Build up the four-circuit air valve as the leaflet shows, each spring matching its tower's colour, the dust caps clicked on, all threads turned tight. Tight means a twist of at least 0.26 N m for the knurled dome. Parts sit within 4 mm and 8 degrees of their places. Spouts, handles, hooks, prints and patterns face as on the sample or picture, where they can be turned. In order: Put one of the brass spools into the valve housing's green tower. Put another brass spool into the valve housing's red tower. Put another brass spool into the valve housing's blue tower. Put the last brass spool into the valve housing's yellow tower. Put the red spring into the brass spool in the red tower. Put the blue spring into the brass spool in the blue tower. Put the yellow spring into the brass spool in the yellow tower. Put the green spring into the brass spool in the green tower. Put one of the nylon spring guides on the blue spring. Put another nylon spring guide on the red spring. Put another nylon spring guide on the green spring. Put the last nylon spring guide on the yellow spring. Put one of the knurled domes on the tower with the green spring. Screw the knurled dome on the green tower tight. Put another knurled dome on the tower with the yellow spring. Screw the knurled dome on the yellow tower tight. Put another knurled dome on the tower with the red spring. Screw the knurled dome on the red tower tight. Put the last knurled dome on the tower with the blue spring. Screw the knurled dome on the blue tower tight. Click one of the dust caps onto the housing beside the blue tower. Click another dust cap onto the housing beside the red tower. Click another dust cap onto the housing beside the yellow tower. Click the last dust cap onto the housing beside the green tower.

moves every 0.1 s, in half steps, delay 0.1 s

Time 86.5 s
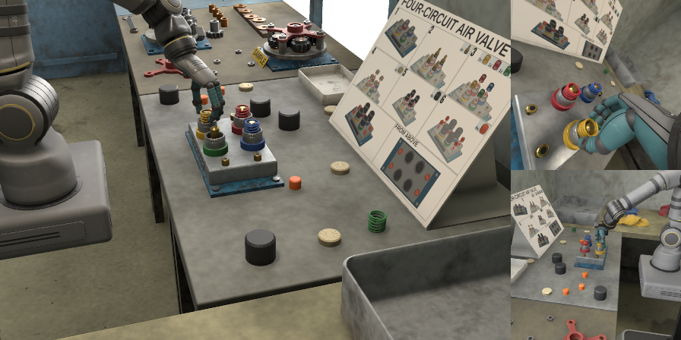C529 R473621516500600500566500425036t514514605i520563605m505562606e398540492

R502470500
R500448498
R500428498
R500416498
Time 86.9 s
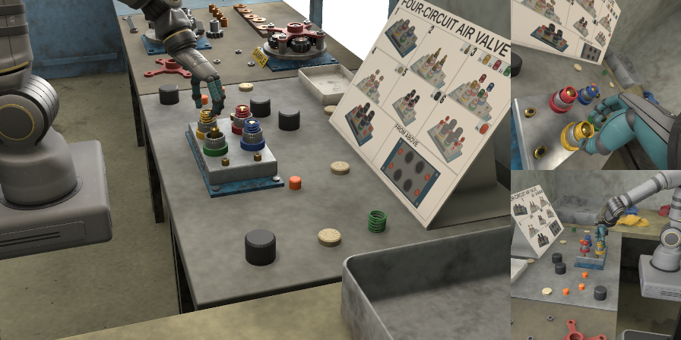C529 R473617516500600500566500425037t513514605i520564605m505564606e395540491

R502420500
R502434498500500502500
R502454498
R500472498
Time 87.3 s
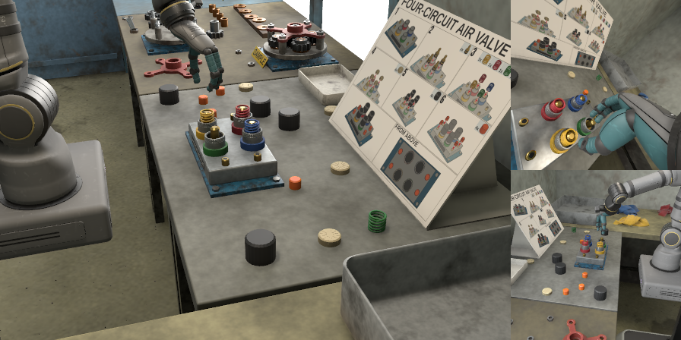C529 R473604516500600500566500425037t513514605i520564605m505564606e391540491

hold
R502494500
hold
hold
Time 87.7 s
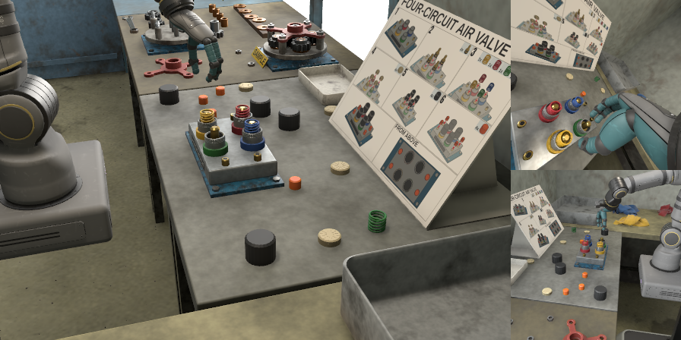C529 R473600516500600500566500425037t513514605i520564605m505564606e390540491

hold
hold
R503500496502498502500
R503504494503496507500
R504508491504490513500
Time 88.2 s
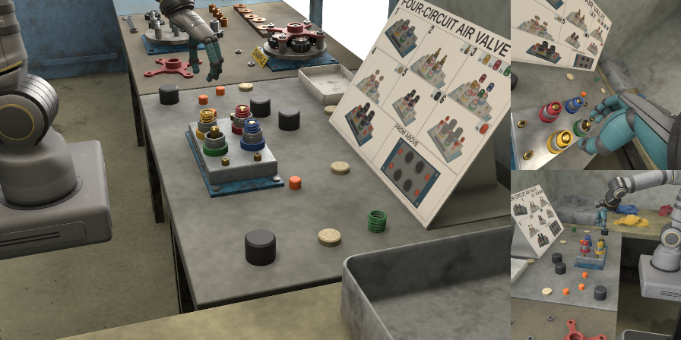C529 R473600516499600500566501425037t513514605i520564605m505564606e390540491

R505514487506482520500
R507518483509474526500
R510520480513466529500
R515518476517460530500
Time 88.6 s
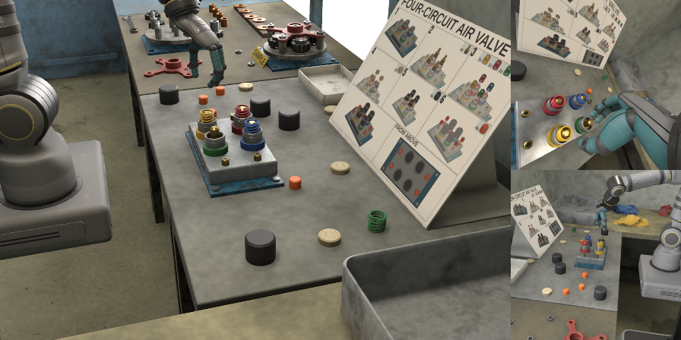C529 R473603514487599504573512433037t513514605i520564605m505564606e391540490

R520516471521452528500e512500500
R525512464522448523500
R532506459524444515500
R538502452526442505500
